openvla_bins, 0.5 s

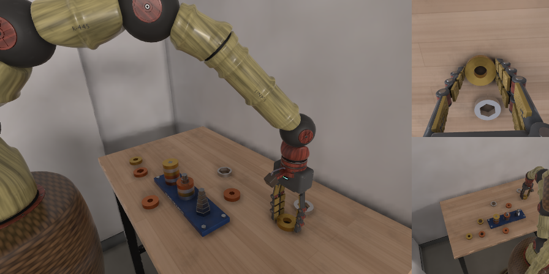R 237 236 691, 6 91 41, -56 -31 77, 56. Base. Camera 533, -6 -91 -41

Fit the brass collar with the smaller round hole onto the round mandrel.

75 88 135 128 128 128 76 128 128 128
